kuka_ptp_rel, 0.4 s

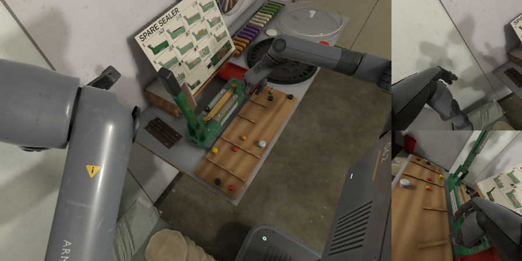R joints -8 58 4 96 90 -66 -59, 462 -445 927, 2 1 -100, 61 80 2, 16, tips 17 24 124, 25 69 125, 6 43 75, -13 40 66. L joints 65 63 -35 118 65 -97 59, 583 167 1312, 0 0 -100, -100 0 0, 96, tips 17 13 122, 29 -106 123, 6 -107 125, -18 -107 121. Torso joints 783. Base. Camera 265 214 1660, 34 -44 -83, -85 -53 -7

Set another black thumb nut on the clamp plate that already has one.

R: PTP_REL {A1 -5.92, A2 -0.32, A3 5.13, A4 -5.41, A5 3.54, A6 -1.18, A7 -9.77}
R: GRIP(15.4)
